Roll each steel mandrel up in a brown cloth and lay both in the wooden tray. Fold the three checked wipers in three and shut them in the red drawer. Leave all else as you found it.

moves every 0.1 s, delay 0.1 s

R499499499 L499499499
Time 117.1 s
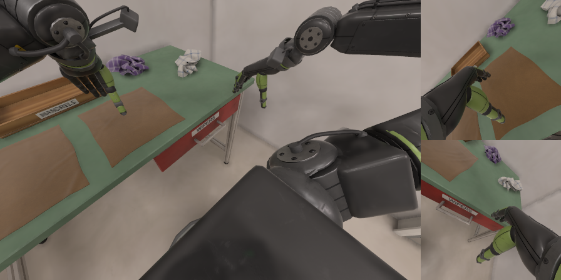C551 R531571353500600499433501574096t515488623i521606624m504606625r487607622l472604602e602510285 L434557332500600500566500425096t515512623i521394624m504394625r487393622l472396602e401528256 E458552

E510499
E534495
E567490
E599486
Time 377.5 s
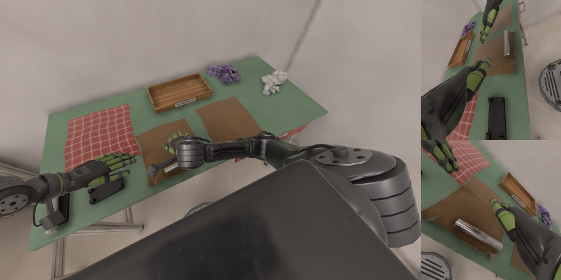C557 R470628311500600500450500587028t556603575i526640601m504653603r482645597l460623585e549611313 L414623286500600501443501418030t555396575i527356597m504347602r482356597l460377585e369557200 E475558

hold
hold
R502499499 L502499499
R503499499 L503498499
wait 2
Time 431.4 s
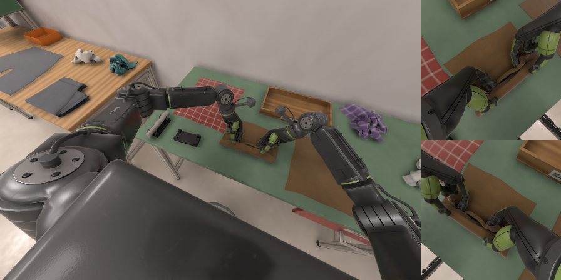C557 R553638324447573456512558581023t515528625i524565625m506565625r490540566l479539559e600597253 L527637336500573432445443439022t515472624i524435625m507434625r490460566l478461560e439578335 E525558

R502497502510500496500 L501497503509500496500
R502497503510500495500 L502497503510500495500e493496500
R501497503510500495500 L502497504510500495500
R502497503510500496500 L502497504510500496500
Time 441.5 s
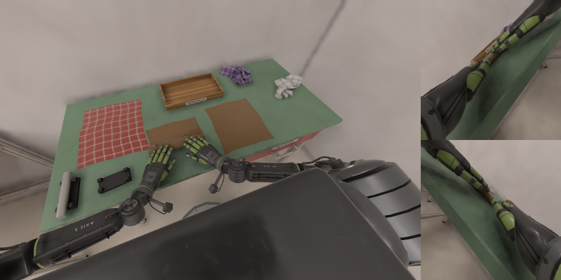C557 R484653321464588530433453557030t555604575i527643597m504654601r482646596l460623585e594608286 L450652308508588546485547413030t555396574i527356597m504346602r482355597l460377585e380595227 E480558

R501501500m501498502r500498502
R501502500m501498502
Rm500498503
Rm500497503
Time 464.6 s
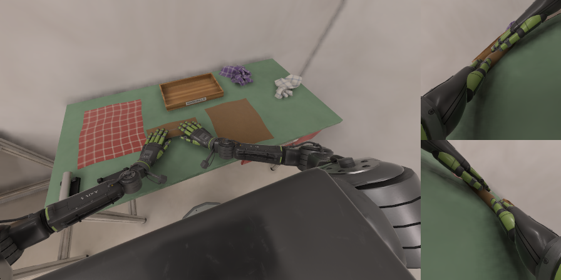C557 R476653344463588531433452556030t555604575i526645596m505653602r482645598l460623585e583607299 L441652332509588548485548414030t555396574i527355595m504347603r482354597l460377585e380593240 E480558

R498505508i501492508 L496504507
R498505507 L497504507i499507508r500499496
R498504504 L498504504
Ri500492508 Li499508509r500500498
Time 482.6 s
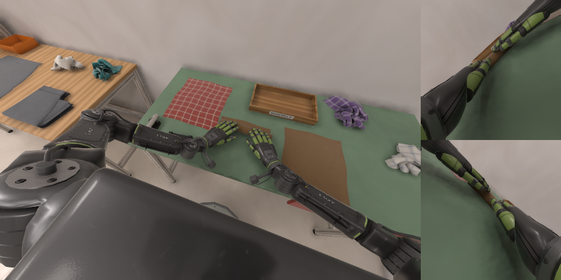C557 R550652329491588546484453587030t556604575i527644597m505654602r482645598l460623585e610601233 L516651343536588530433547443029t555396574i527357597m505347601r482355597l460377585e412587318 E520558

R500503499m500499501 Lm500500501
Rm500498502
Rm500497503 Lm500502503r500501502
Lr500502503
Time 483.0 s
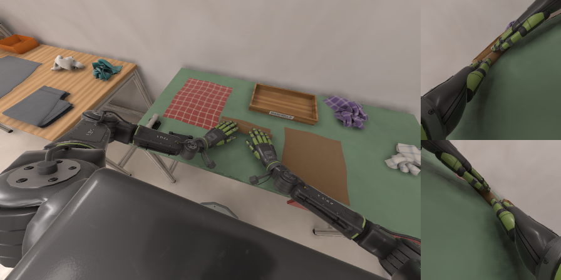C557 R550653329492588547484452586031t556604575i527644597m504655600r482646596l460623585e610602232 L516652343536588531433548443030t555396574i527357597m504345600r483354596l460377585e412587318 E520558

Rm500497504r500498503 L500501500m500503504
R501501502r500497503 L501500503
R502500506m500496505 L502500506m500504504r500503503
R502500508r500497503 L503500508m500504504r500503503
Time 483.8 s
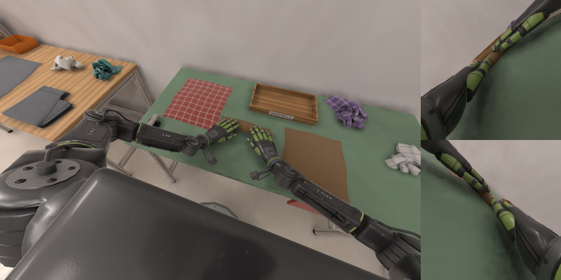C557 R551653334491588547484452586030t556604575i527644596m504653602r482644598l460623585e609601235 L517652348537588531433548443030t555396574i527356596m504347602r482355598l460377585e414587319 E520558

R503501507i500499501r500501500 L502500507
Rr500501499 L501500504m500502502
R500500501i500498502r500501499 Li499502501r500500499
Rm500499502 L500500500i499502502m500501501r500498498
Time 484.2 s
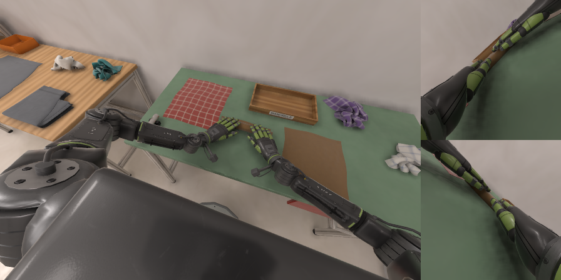C557 R552653336491588547484452587030t556604575i527645595m504652603r482645598l460623585e609601237 L518652350537588531433548443029t555396574i527355596m504348604r482357600l460377585e415587320 E520558

Ri499497503 Lm500501500
Rm500499501 Li499502503m500500499
R501501502i500497504m500499501 L500500502i499503503
R502501506 L502501506m500499499
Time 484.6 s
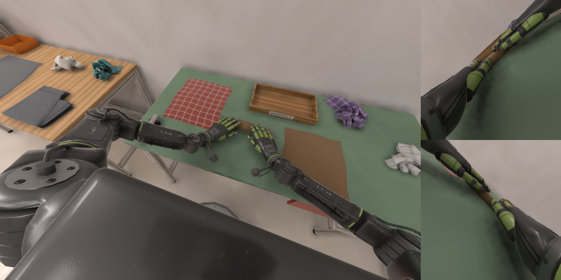C557 R552653337491588547484452587030t556604575i526644595m504652603r482645598l460623585e609601237 L518652350537588530433548443029t555396574i527355595m504348603r482355598l460377585e415587320 E520558

R503501508i500496504e500496509 L503501508m500499499
R503502508i500496504m501500500e500496509 L502501508i499504504m500499499
R503502507i500496505 L502501508i500504505
R503502507i500496505m500501499 L503501507
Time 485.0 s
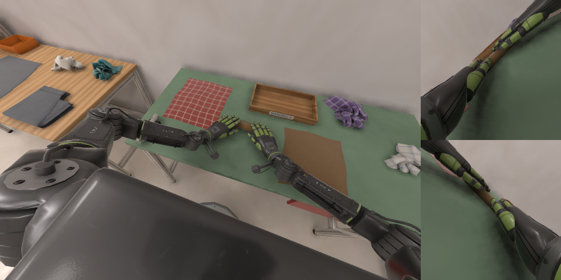C557 R554653340491588547484452586030t556604575i527645595m504652603r482645598l460623585e609601239 L519652354537588531433548443030t555396574i527355595m504347602r482355598l460377585e416587320 E520558

R503501507i500495506m500501499 L503501507i499505506e507497505
R502502507 L502501507
R501502504i500495506 L501501505i500505506
Li500505506
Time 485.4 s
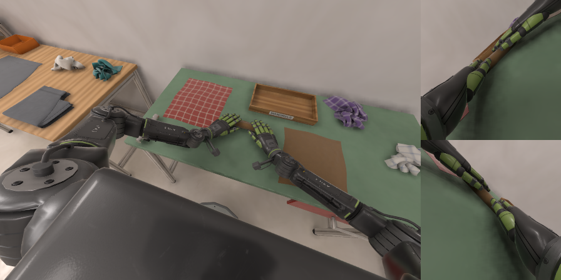C557 R555654343491588547484452586030t556604575i527644596m505653602r482645598l460623585e608600242 L521652357537588531433548443030t555396574i527356595m504347602r482355598l460377585e418587322 E520558

Ri500494506
R500502499
Li499505506
hold
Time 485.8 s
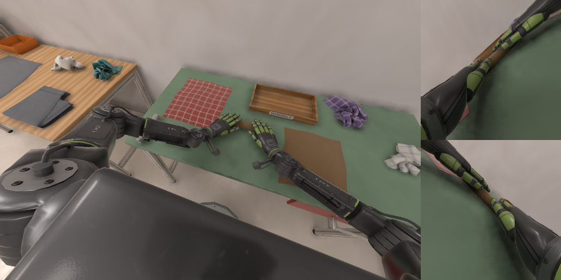C557 R555653344491588547484452586030t556604575i527643596m505653602r482645598l460623585e608600242 L521652357537588531433548443029t555396574i527356596m504347602r482355598l460377585e419587322 E520558

R500499499
R500495499i500495506 Li499506506
R500492498
R499491498
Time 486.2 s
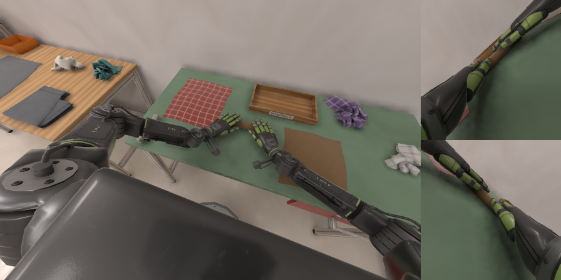C557 R555652344491588547484453587028t556604575i527641600m505653602r482645598l460623585e608600242 L521652357537588531433548444029t555396574i527357597m504347602r482355598l460377585e418587322 E520558

R498490496i500499501
R497490492i500502498
R496493488i500504496
R495496486i500504496
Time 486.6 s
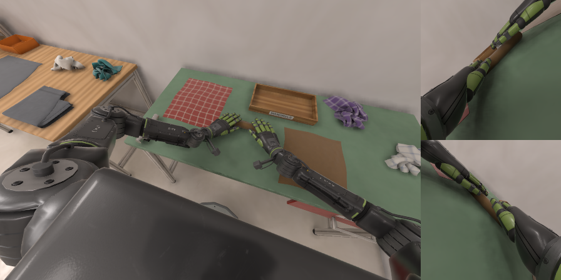C557 R554649341492588546484453587028t556604575i527640600m505653602r482645598l460623585e610598241 L521652357537588531433548444029t555396574i527357597m504347602r482355598l460377585e418587321 E520558

R495500486
R495504487
R496506490i500500499
R498507494e499502498
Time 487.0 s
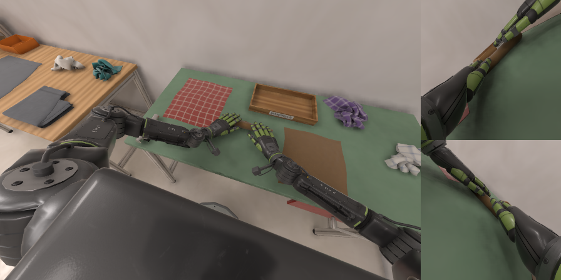C557 R552650336492588546484453587030t556604575i527644597m505653602r482645598l460623585e611599238 L521652357537588531433548443029t555396574i527357597m504347602r482355598l460377585e418587322 E520558

R499508498
R500509500
R500506500
hold
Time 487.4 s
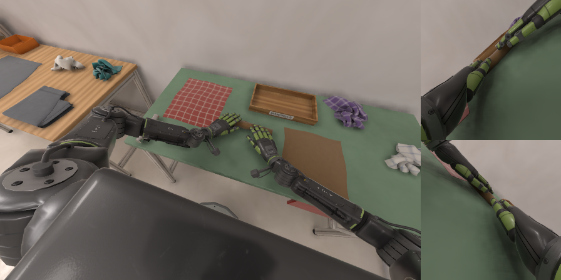C557 R552653335492588547484453587030t556604575i527643596m505655601r482646596l460623585e610600237 L521652357537588531433548443029t555396574i527357597m504347602r482355598l460377585e418587322 E520558

Rr500498502
Rm500498502
Rr500497503
Rm499497503 L499500499
L499496499
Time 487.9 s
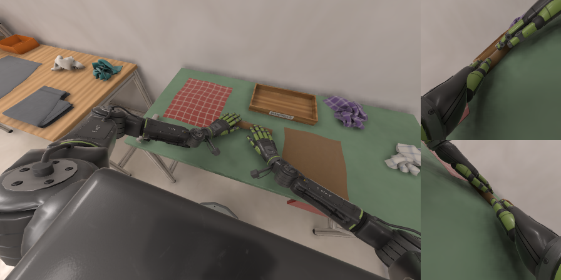C557 R552653335492588547484452586030t556604575i527643596m505655600r482646596l460623585e609601236 L521652357537588531433548443029t555396574i527357597m504347602r482355598l460377585e418587322 E520558

Rr501497503 L499493499i499504505
Rm499497503r501497503 L499491498
Rr501497504 L499490496
Rm499497504 L498490492i500498498
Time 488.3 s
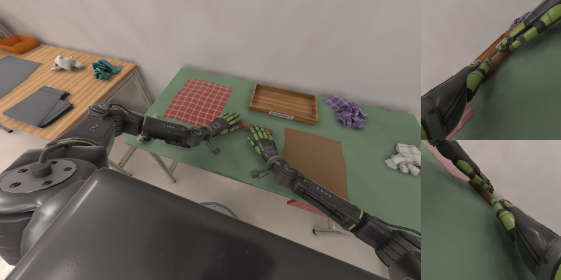C557 R552653335492588547484452586030t556604575i527643596m504654601r482645596l460623585e609601236 L521650357536588530433547443027t555396574i526360601m504347602r482355598l460377585e418585322 E520558

R500502498 L496493489i501496496
L495495487i501496496
L495499486
Rr500496504 L496503486i500498497e497501498
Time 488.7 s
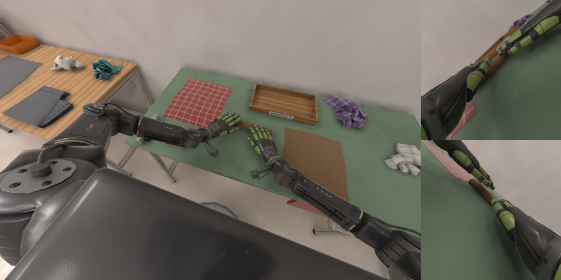C557 R552653335492588548484452586030t556604575i527643596m504654602r483645597l460623585e609601236 L519647352536588530433547443029t555396574i527357598m504347602r482355598l460377585e415583322 E520558

L497506489
Rm500496504 L498507494
L499508497i500499498
L500508499i500499498
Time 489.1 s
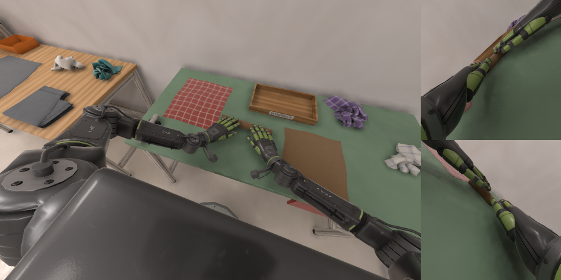C557 R552653335492587548484452586030t556604575i527643596m504653602r483645597l460623585e609601236 L518650349536588530433547443029t555396574i527358598m504347602r482355598l460377585e414585321 E520558

L500506499i500498497
L500503499i500498497
Lm500501502
hold
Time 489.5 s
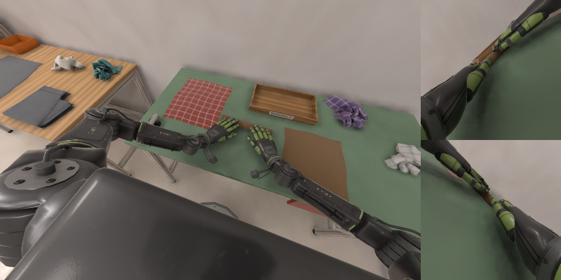C557 R552653335492587548484452586030t556604575i527643596m504653602r483645598l460623585e609601236 L518652349536588531433548443029t555396574i526359600m504346600r482354596l460377585e415587320 E520558

Lm500502503r501502502
R501502500m499497503r500498503 L500501501
R502502503 L501501503r500503503
R503502506 L502501506m500503503
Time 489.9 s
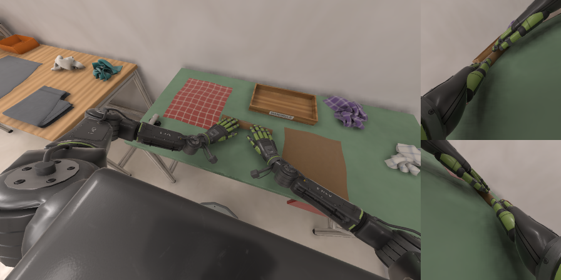C557 R552653335492588548484452586030t556604575i527643596m504653602r483645598l460623585e609601236 L518652349537588531433548443029t555396574i526359600m504345600r483354596l460377585e415587320 E520558

R503502507r500497503 L503501507m500503504
R503502507 L502501507m500503504r500503504
R503502507 L502501507
R503502507 L502501507m501504504
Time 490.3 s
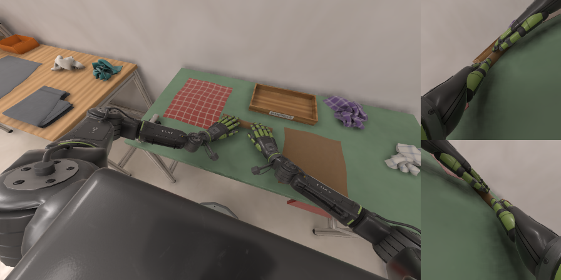C557 R553653339492588547484452586030t556604575i527643596m504653602r482644598l460623585e609601238 L519652352537588531433548444029t555396574i526359600m504345601r482355597l460377585e416587320 E520558

R503501506r500498502 L502501506i501497496
R502501505 L501501505i501497495
R501501502i500500501m500498503r500499501 Li500497495
hold
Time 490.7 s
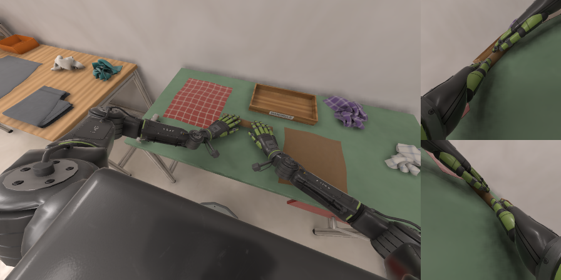C557 R554653342492588547484452586029t556604575i527644596m504653602r482643599l460623585e609600241 L520652355537588531433548444029t555396574i527357598m505347602r482356598l460377585e417587321 E520558

Rr500500499 L500501499i500497495
Rr500501499 Li500497495m500502502r500501501
R500501500 L500501500i500497494
R502501504m501498502r500501499 L501502503i500496492
R503502506 L502501506i500495491r500501500
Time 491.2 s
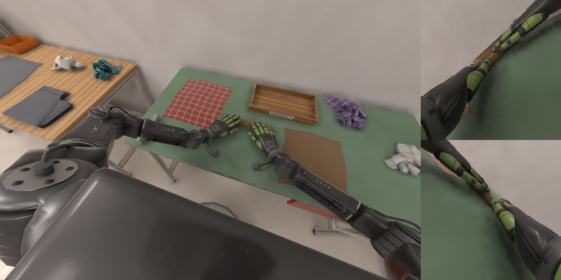C557 R554653342492588547484452586030t556604575i527644596m504653602r482644598l460623585e609600241 L520652355537588531433548443030t555396574i527356596m504347602r482356598l460377585e417587321 E520558

R503502507i500499501 L502501507i500495490
R502501507 L502501507i500499497
R502501507i500497503 L502500507i500502502
R502501507i500496504m500500501 L502500507i500502503e506496505
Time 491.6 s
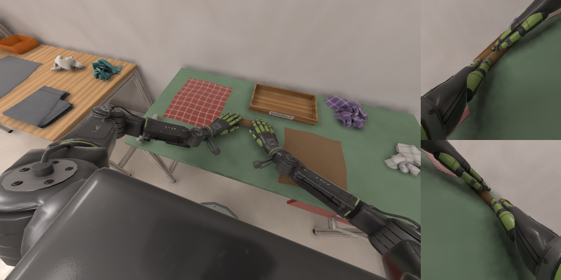C557 R556653345491588547484452586030t556604575i527646594m505652603r482644598l460623585e608600243 L521652358536588531433548443031t555396574i527352592m504347602r482356598l460377585e419587322 E520558

R502501507i499495504 L502500507r500499500
R502502505i499495505 L502501505i500501501
R501502502m500499500 Li500502502r500499499
Ri500495506 Li500503502m499500500
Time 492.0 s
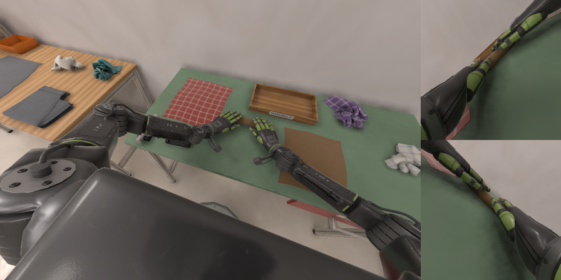C557 R556653348491588547484452586030t556604575i527645594m504653603r482644598l460623585e607599245 L522652361537588531433548443030t555396574i527353593m505348603r482356598l460377585e421586323 E520558

Ri500495506 L499501499i500503502
Rm500499500 Li500502501m500498499
R501504500i500496505 L500502501i500502501
R502504503m501500499 L501502504i500501500
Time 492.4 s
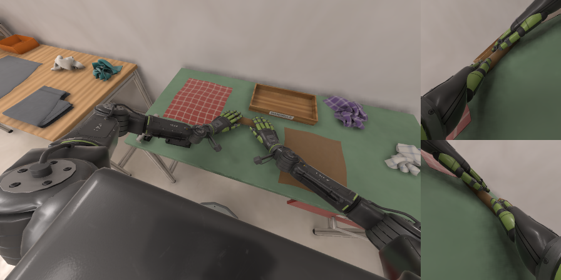C557 R557652349491588548484452586029t556604575i527643596m504652604r482644598l460623585e607599245 L523652362537588531433548443030t555396574i527355595m504347603r482355597l460377585e421586323 E520558

R503504506m501500498 L502503506i500501498m500500499
R503504507m500500497 L502503507i500500497m500499498
R503504506m500500496 L502502507m500500499
R503503506m500503494 L502500507i500502501
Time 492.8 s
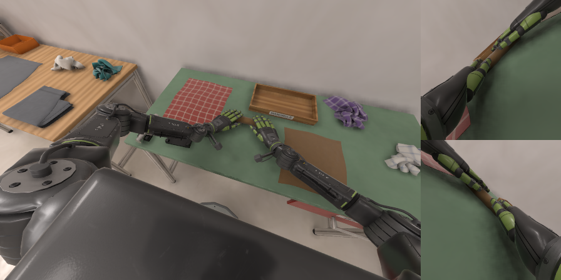C557 R558653351491588548484452586029t556604575i527643597m505652605r482644598l460623585e607599247 L523652364537588531433548443031t555396574i527354593m504347602r482355597l460377585e422586324 E520558

R502502505m500503498 L502499505i501500500
hold
Li500500501
Li500501502
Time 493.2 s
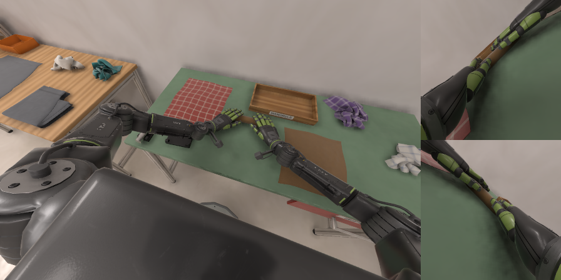C557 R559653353491588547484452587030t556604575i527643597m505654600r482644598l460623585e606599248 L524653366536588530433547443031t555396574i528354591m504347602r482355597l460377585e424586324 E520558

Rm500499501 Li500500502
R500501500 L500499501i500501503
R501501502 L501500503i499503505
R502502504 L502501505i499504506
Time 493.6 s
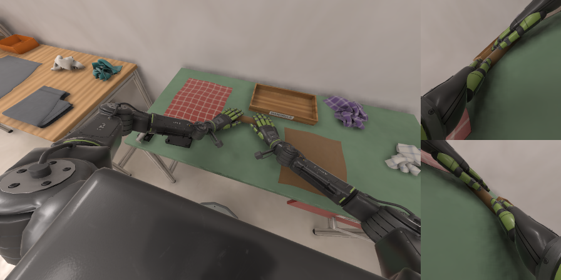C557 R559653354491588547484453587029t556604575i527643597m505653602r482644598l460623585e606599249 L524653367536588530433547443031t555396574i527354593m504347602r482355597l460377585e424586324 E520558

R503502505i500497504 L502502505i499504506
R503502506 L502502505i500505506
R502502506e498496508 L502503505
R502502504i500497504e499497507 L501505504i500505506
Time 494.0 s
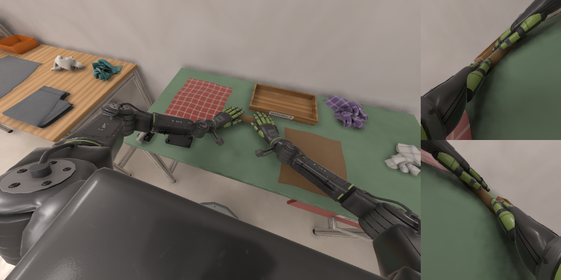C557 R560654357491588547484452587030t556604575i527643597m505653602r482644598l460623585e605598251 L526653370537588531433548443030t555396574i527355595m504347602r482355597l460377585e425587324 E520558

R501502502e499499504
Ri500497503e499499503 Li500504504
Ri500498502 Li500504503
Li500504503
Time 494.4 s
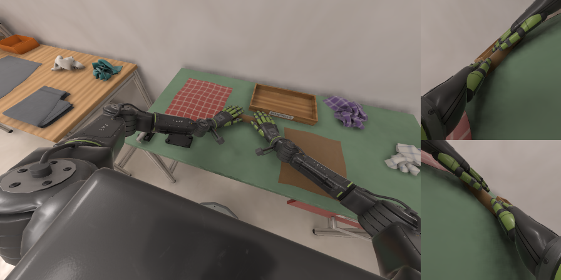C557 R560654358491588547484452586030t556604575i527644597m505653602r482644598l460623585e605598252 L526653371538587531433549444030t555396574i527355596m504347602r482355597l460377585e426587324 E520558

Ri500498501 L498505498i500504503
R500501499i500498501 L498503498i500505503
R500499498i500498501 L498500499i500503501
R500496498i500498500 L499496499i501502499
R500494498i500500498 L499492499i501500499
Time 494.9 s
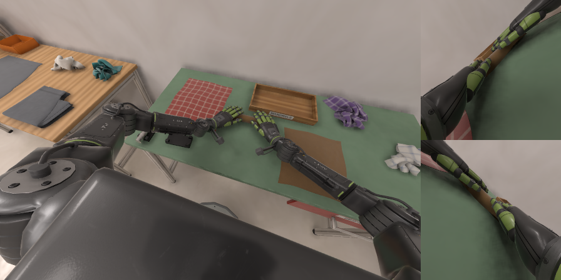C557 R560653358491588547484452587029t556604575i527642599m505653602r482644598l460623585e605597252 L526653370537588530433547443028t555396574i527359598m504347602r482355597l460377585e426587324 E520558

R500491499i501502496 L499490499i500500501
R500490499i500502498 L500490499
R500491499i500500501 L500490498
R499492499i500500501 L500491499i500499500
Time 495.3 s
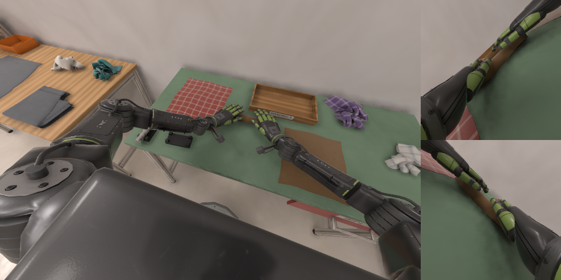C557 R560650358492588546484453587029t556604575i527643596m505653602r482644598l460623585e607595252 L525650370536588530433547443028t555396574i527358598m504347602r482355597l460377585e425584325 E520558

R499492499 L500493499
R500494499i500501499 L500495499i500498499
Li500499499
R500498499
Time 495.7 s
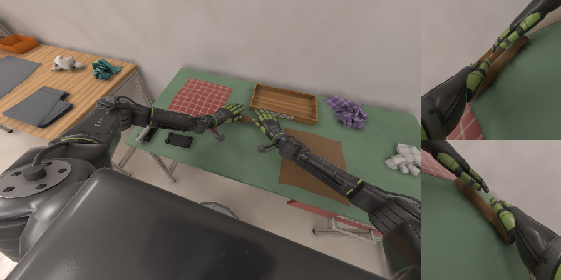C557 R560648357492588546484453587030t556604575i527643597m505653602r482644598l460623585e608593253 L525647370536588530433547443029t555396574i527356597m504347602r482355597l460377585e424582326 E520558

hold
hold
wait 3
R501491496 L497490499e498490504
R504482493 L494481498
